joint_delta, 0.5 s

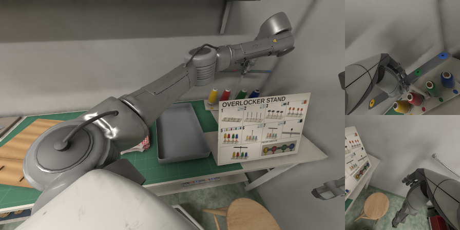R joints 134 60 -93 134 -68 102 -32, 350 -163 321, 0 0 -100, 54 -84 0, 104, tips 9 -10 133, 25 112 135, 7 113 135, -11 113 131. L joints 94 22 -67 42 53 -86 72, 882 134 271, 0 0 -100, -83 -56 -1, 19, tips 15 -31 134, 26 -66 135, 7 -66 136, -11 -47 60. Torso joints 645. Base. Camera 120 51 547, 56 45 -70, 62 -78 0

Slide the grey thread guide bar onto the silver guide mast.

Rt500500500i500500500m500500500r500500500 L489504502516493500509502t500501500i500499500m500499500r500501500 B500500500
